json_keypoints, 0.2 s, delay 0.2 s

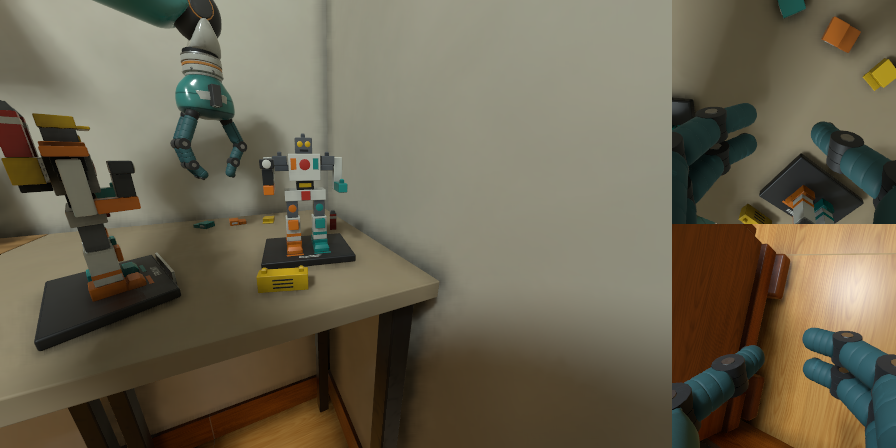R -127 -243 275, -62 -1 -78, 52 74 -42, 25, tips 0 -22 145, 12 21 147, -12 21 147. L 532 361 913, -2 1 -100, 92 -40 -2, 36, tips 0 27 146, 12 -26 147, -12 -26 147. Base. Head 16 17. Camera 183 26 938, 92 27 -29, 28 -96 0
{"right": {"points": [-52.1, -241.7, 368.8, -138.9, -259.5, 284.7, -115.3, -225.7, 265.5], "thumb": [0.0, -22.0, 145.5], "index": [11.5, 20.5, 146.6], "middle": [-11.5, 20.5, 146.6]}, "left": {"points": [533.8, 359.4, 1032.5, 557.4, 349.7, 911.9, 505.7, 372.4, 913.2], "thumb": [0.0, 27.3, 145.8], "index": [11.5, -26.2, 146.7], "middle": [-11.5, -26.3, 146.9]}, "base": [0.0, 0.0, 0.000], "head": [0.283, 0.299]}

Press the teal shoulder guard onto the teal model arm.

{"right": {"points": [-52.2, -241.9, 368.8, -139.0, -259.8, 284.7, -115.3, -225.8, 265.4], "thumb": [0.0, -21.4, 145.9], "index": [11.5, 20.6, 147.0], "middle": [-11.5, 20.6, 147.0]}, "left": {"points": [560.8, 429.6, 986.6, 589.1, 428.5, 866.6, 532.5, 430.1, 866.6], "index": [11.5, -26.0, 146.6], "middle": [-11.5, -26.9, 146.8]}, "base": [0.1, 0.0, 0.000], "head": [0.282, 0.300]}
